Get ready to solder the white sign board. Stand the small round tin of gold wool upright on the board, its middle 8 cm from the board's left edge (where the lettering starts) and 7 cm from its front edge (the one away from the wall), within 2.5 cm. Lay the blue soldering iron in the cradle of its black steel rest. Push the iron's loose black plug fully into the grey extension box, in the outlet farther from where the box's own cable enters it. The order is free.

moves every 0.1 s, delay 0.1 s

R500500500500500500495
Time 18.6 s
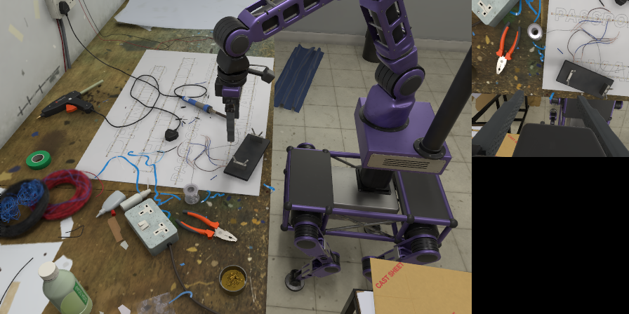C546 R499657425500600500514500599080e577575461

R501505502500501500500
R502512506500503500487
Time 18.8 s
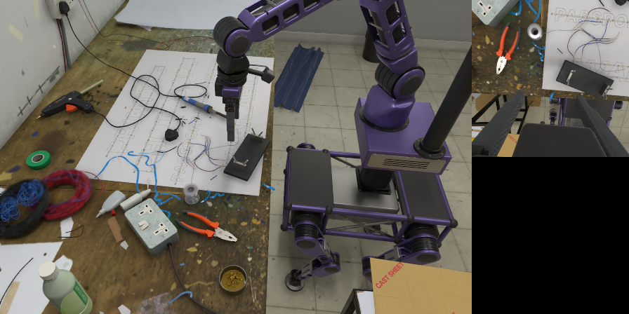C546 R499658425500600500515500599075e577575461

R503523512500506500500
R504534517500509500489
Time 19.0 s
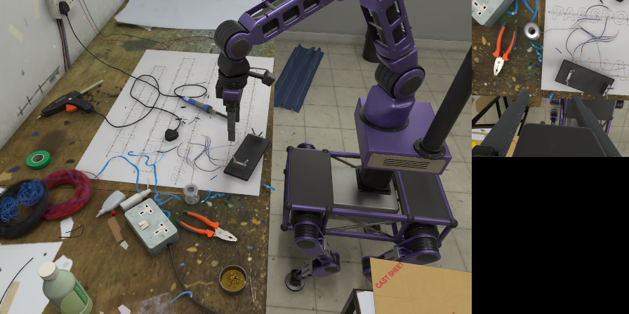C546 R499663428500600500519500598064e577575462

R505541520500510500500
R506542521500510500490
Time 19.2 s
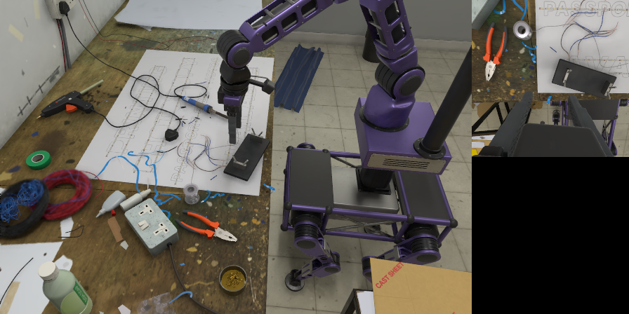C546 R501671432500600500526500597053e577575462

R506543521500509500500
R505544521500509500493
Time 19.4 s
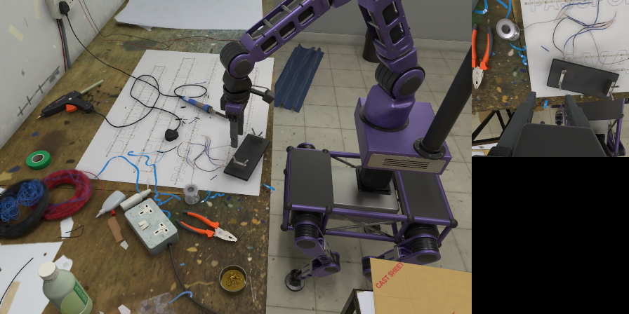C546 R502681436500600500533500594043e575576463

R504541517500508500500
R503537512500507500500
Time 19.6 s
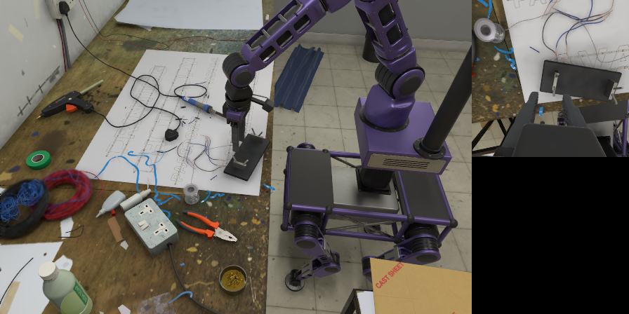C546 R503690440500600500539500592036e572577463

R502529507500505500500
R501520503
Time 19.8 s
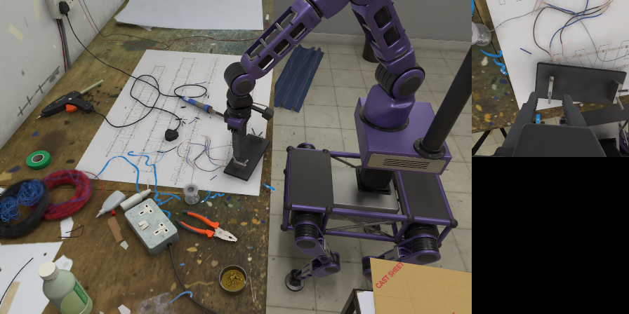C546 R503697442500600500543500591036e570579463

R500510501
R500504500
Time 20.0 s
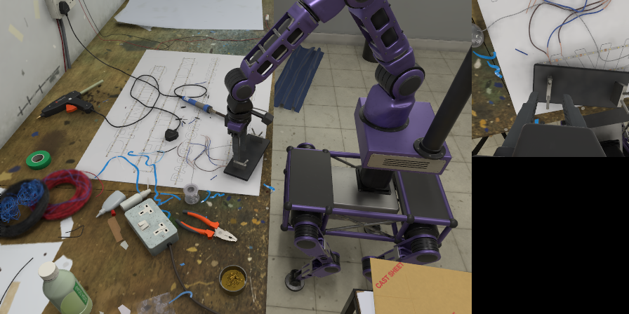C546 R503700442500600500543500590036e569580462

R500501500
hold
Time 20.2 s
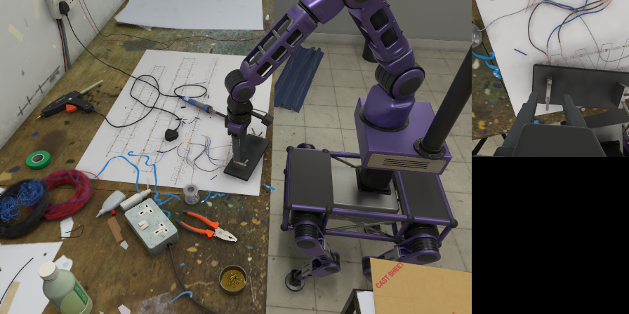C546 R503700442500600500543500590036e569580462

hold
R500505499
R500514498500501500500
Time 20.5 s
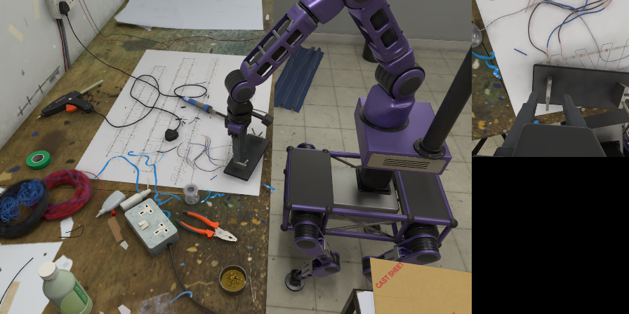C546 R503701442500600500543500590036e568581462

R500521498
R500524499
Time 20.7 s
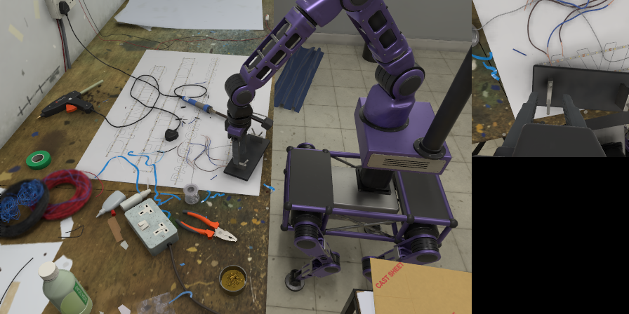C546 R503705442500600500544500590036e566583461

R500522499
R500518499
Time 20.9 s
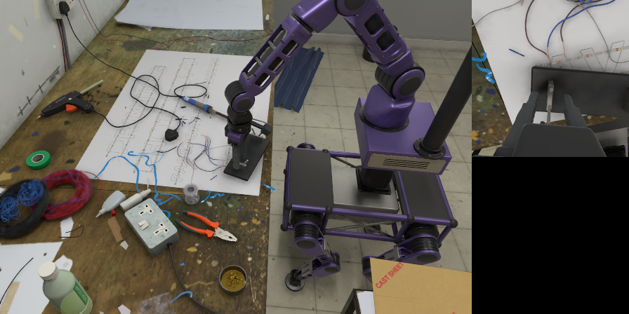C546 R503710442500600500544500590036e563585461

R500511500
hold
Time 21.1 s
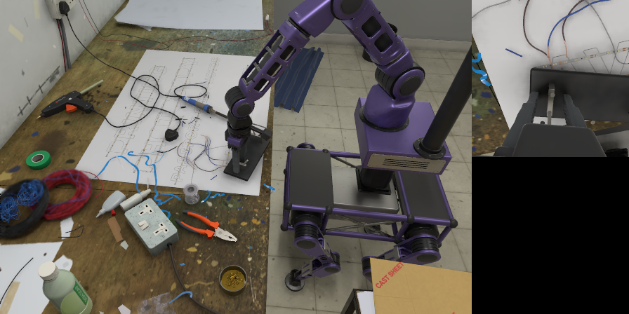C546 R503713442500600500544500590036e562586460

hold
R500500500500500500464
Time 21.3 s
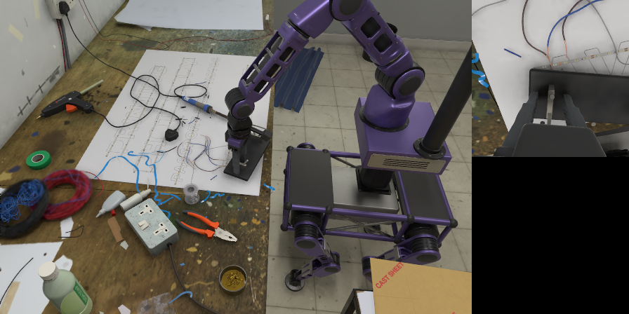C546 R503713442500600500544500590036e562586460

hold
hold
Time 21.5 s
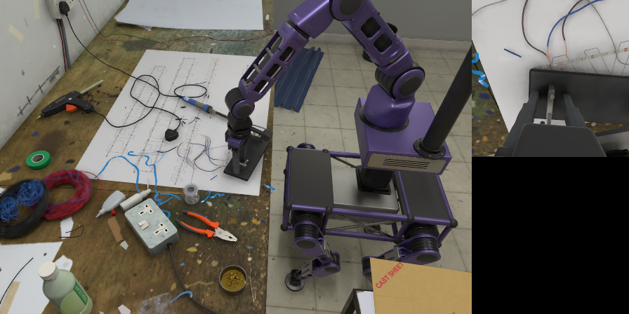C546 R503713442500600500544500590021e562586460

hold
hold
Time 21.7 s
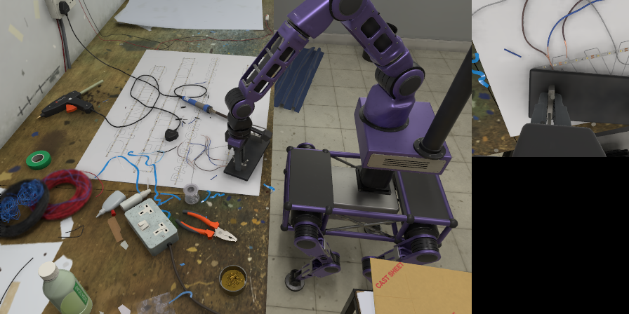C546 R503713442500600500544500590008e562586460

hold
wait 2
R499494501
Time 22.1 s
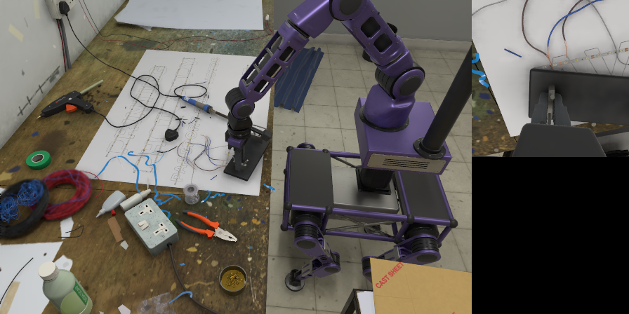C546 R503713442500600500544500590008e562586460

R498489503500501500500
R493489507501505500500
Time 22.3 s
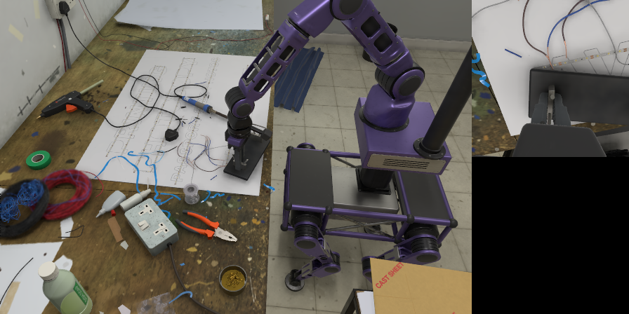C546 R503711442500600499544501590008e563585461

R489493510501510499500
R485497513501514499500
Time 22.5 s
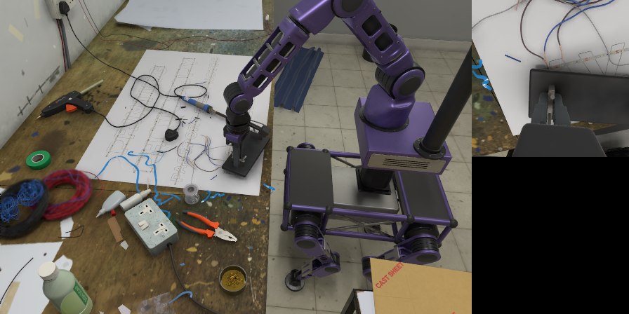C546 R501710444500600500550500586008e563586461

R483498517501515500500
R483499516501514500500
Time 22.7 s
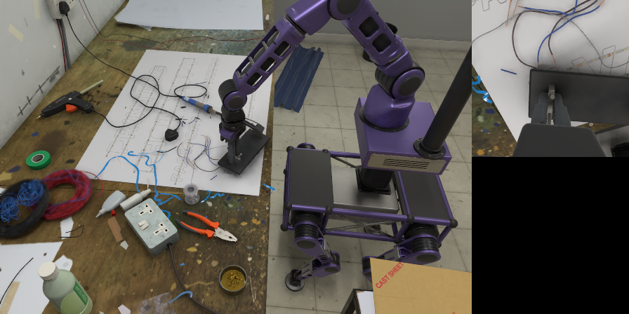C546 R497709448500600500560500580008e561587462

R486500514501512500500
R490502509501509500500
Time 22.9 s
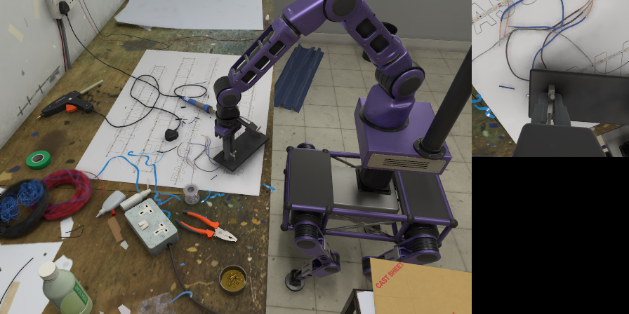C546 R494710451500600500567500574008e559588462

R494504506501505500500
R497506503
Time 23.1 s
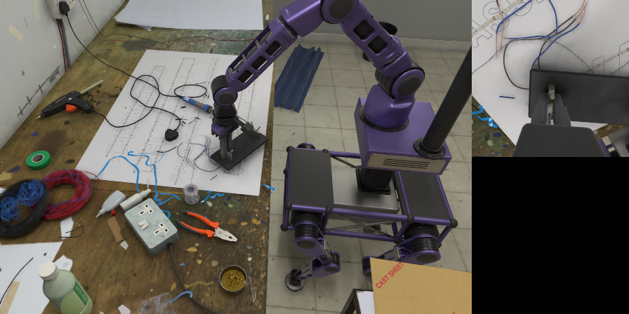C546 R492711452500600500571500571008e558589462

R499508502500501500528
R500505501
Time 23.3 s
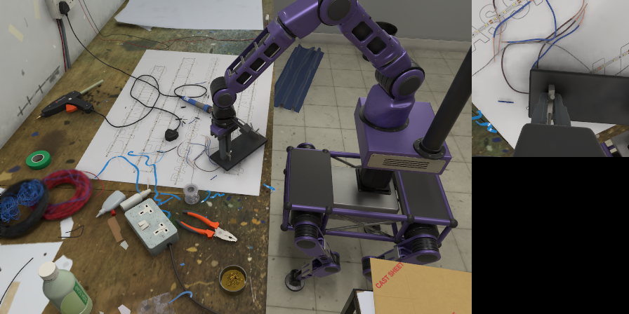C546 R492712452499600500571501570013e557590462

R501502500
hold
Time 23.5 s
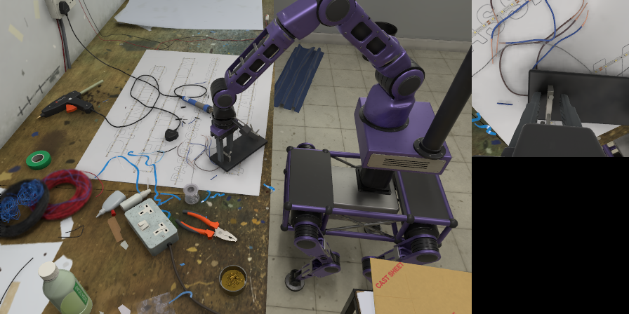C546 R492713452500600500571500570036e557590462

hold
hold
R500490500
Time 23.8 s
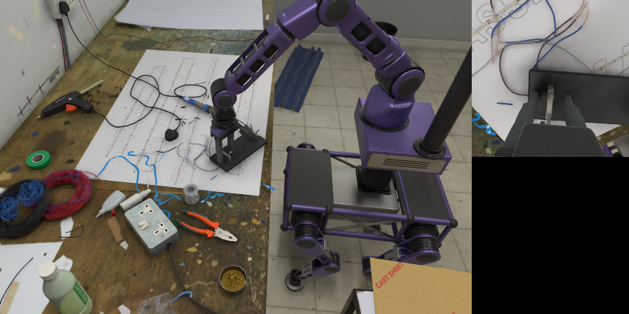C546 R492713452500600500571500570036e557591462

R500479500500499500500
R500470501501493501503
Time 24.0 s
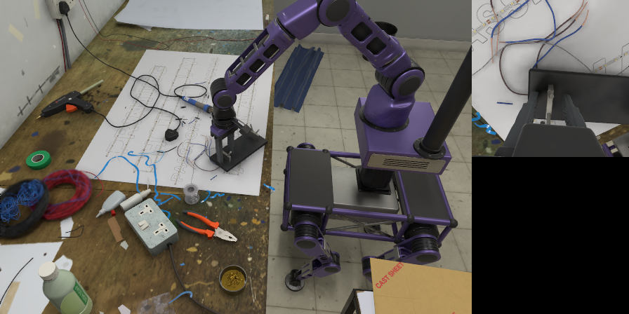C546 R492710452500600500571500570036e559588463

R500467501503487502505
R498469502503482504500
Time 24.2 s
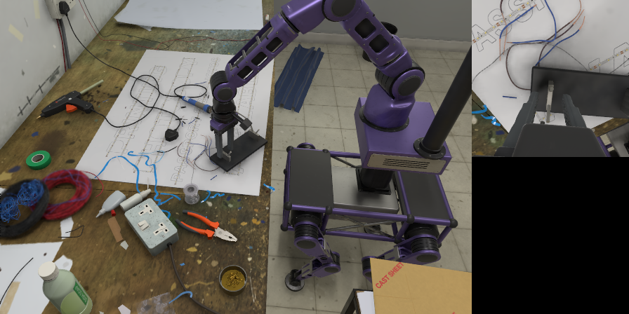C546 R492703453499600501566500575041e563585463

R496476503503478505500
R492483508503476506500
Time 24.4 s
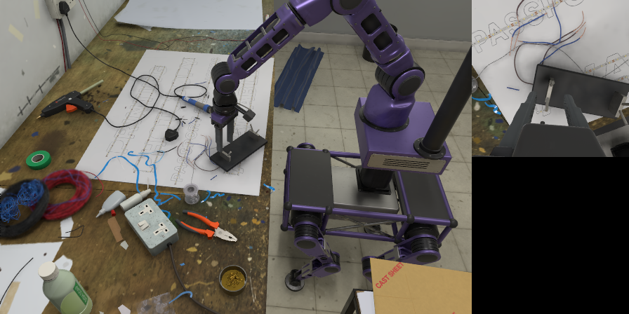C546 R491697453495600503554500584041e566582464

R488487511503476506505
R483491517502476506500
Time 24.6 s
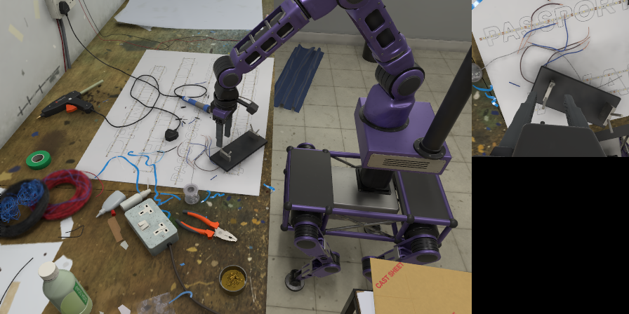C546 R489693455490599504538500593045e568580467

R478494521502476506503
R476497525501477507500
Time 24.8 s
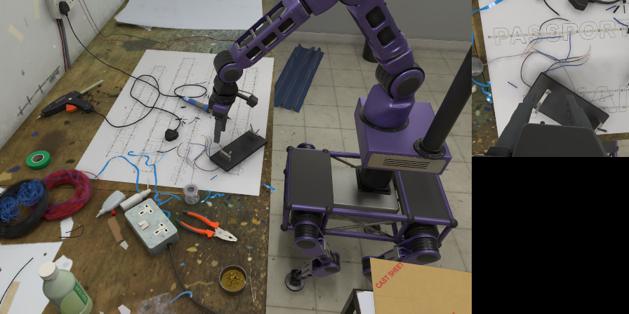C546 R485692459485599503521500598049e567580470

R475500524500477507500
R475500524500476507500
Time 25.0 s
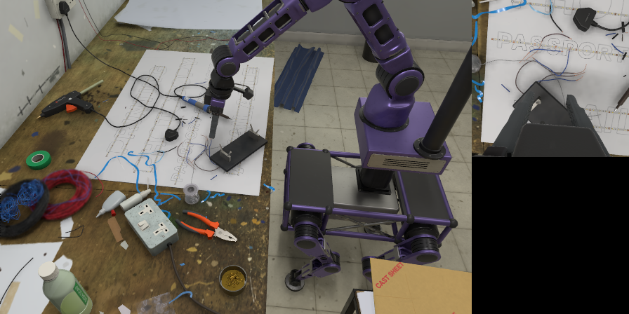C546 R480691464479598501503500600049e566581475

R476501523499476507505
R477501522498476507500
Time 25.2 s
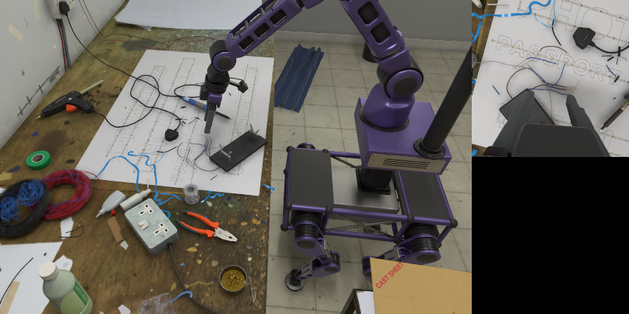C546 R475691469475597496485500599053e564583482

R477500522498476507503
R478501521497476506500
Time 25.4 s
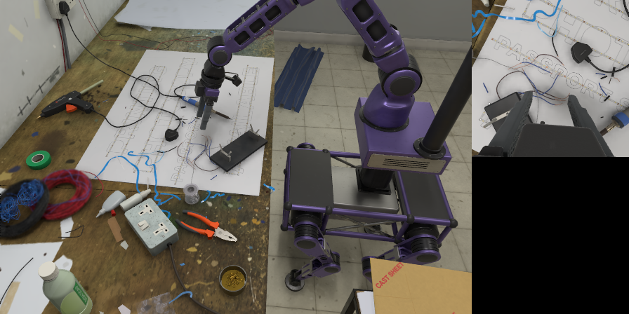C546 R470692474471595490468500595057e562585490

R479501521497476506500
R478501522496476506500
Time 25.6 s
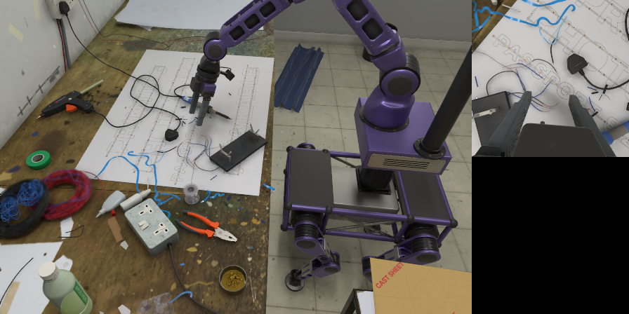C546 R465692479470594483451500587057e560590498

R477501522496476505505
R478504520495476505500
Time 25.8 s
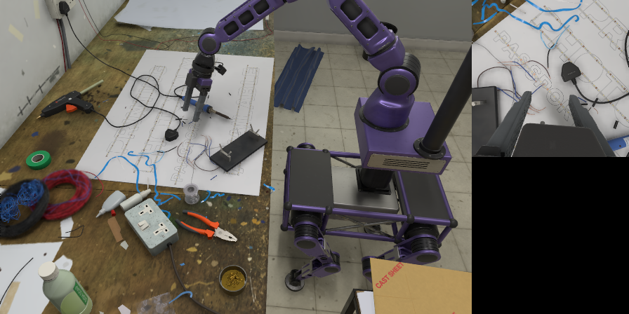C546 R460692484470592475436500577061e557596507

R480506516495476505500
R484507512495478504500
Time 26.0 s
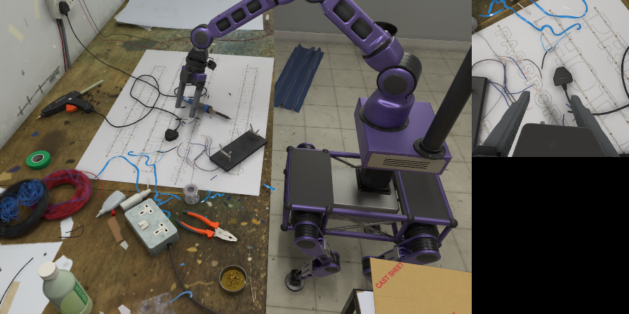C546 R456693488472590466423500564062e554605513

R486510507495480503500
R486517501496488502500
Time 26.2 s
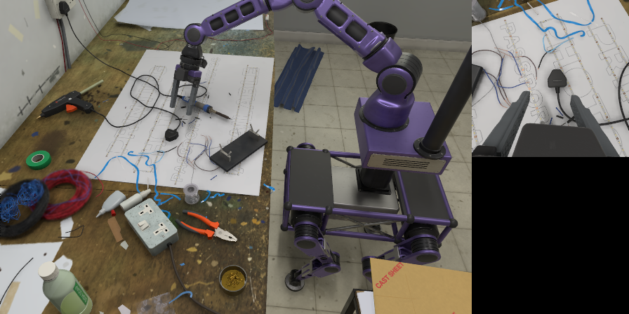C546 R452695490476588459414500551062e550614516

R486524496498496501503
R490522493
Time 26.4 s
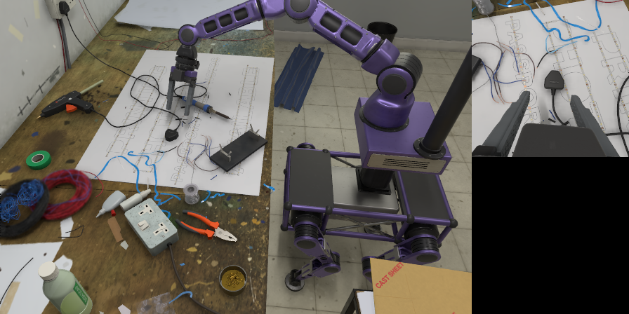C546 R449699490478587455410501544062e547621516

R495516494
R498508497
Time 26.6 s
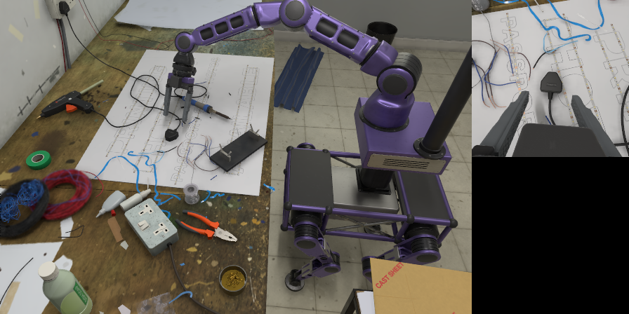C546 R448704488478587455410501544065e545623515

hold
R500500499
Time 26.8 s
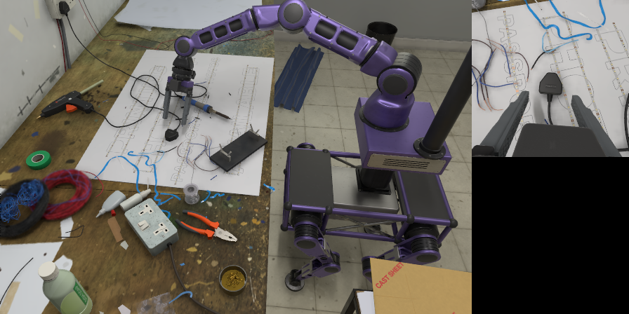C546 R447705488478587455410500544065e545624515

hold
hold
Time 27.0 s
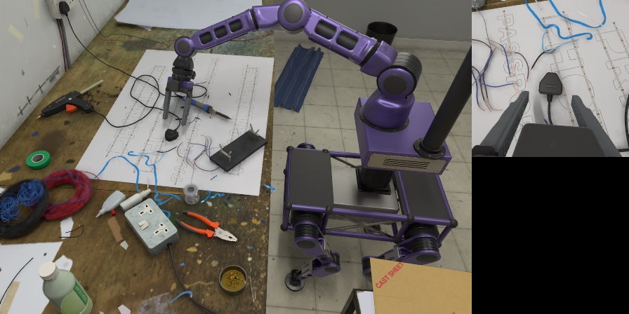C546 R447705488478587455410500545065e545623515

hold
R498507497501500500500
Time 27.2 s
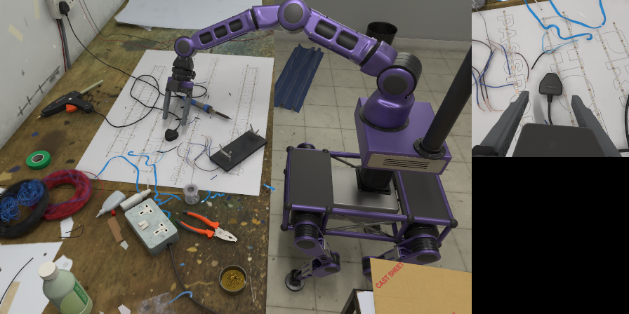C546 R447705488478587455410500545065e545623515

R496515493501501500500
R495520490
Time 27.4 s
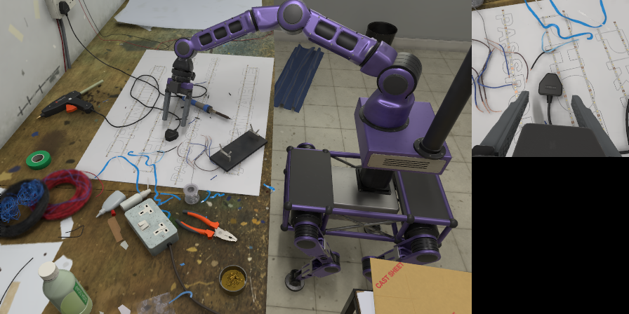C546 R446708486478587456411500545065e544625514

R495519491
R496516492
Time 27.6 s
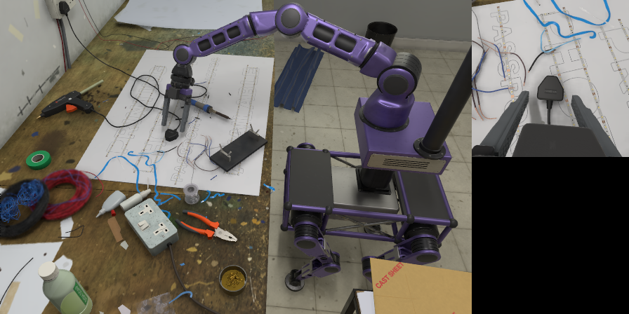C546 R445712484478587456411500545065e543628512

R496512494
R498507497
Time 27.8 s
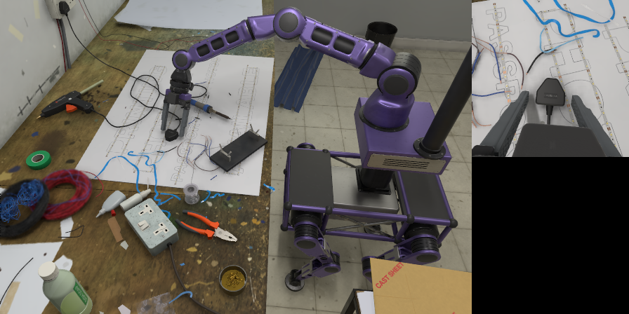C546 R444715483478587456411500545065e542630511

hold
hold
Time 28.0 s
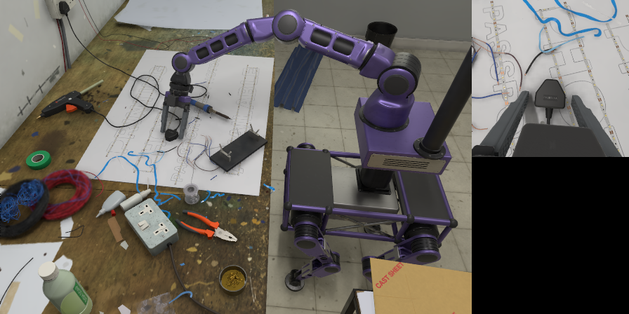C546 R444716482478587456411500545065e541630511

R500500500500500500460
R500500500500500500460
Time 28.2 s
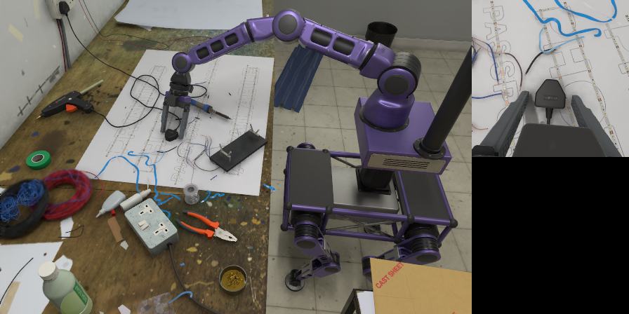C546 R444716483478587456411500545057e541630511

R500500500500500500460
R500500500500500500460
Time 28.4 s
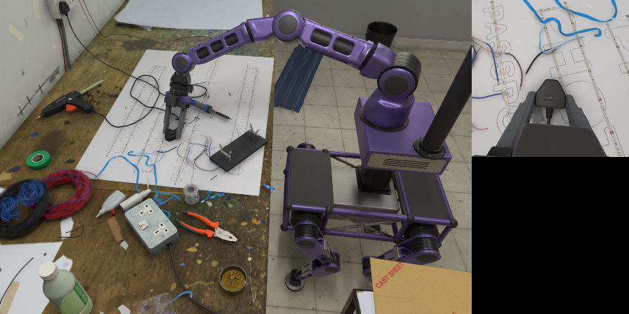C546 R444716482478587456411500545043e541630511

R500500500500500500490
R500500500500500500490
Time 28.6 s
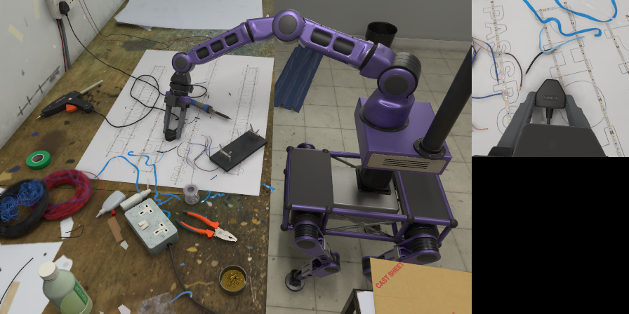C546 R444716482478587456411500545043e541630511

R500500500500500500490
hold
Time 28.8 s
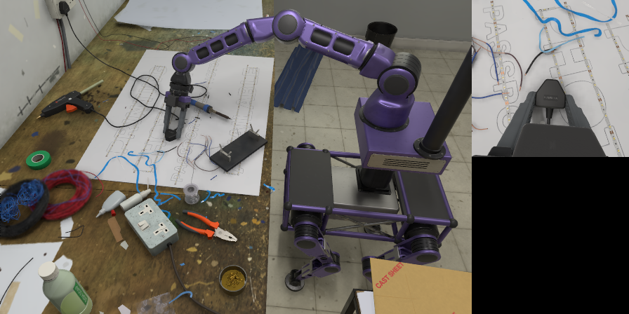C546 R444716482478587456411500545043e541630511

hold
hold
